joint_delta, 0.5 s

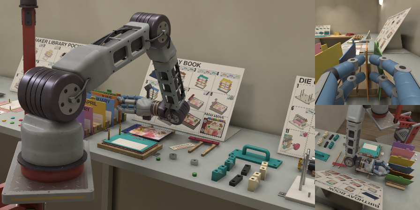R joints -45 66 86 84 90 -62, 531 596 96, -76 64 -4, 65 76 0, 6, tips 19 -11 147, 18 11 146, -18 11 146, -18 -12 146. Torso joints 403. Base. Camera 326 -1056 557, 20 94 -27, 98 -19 6

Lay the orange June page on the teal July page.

R500500502500501499494t500507498i500495499m500493498r500509499 B500500500
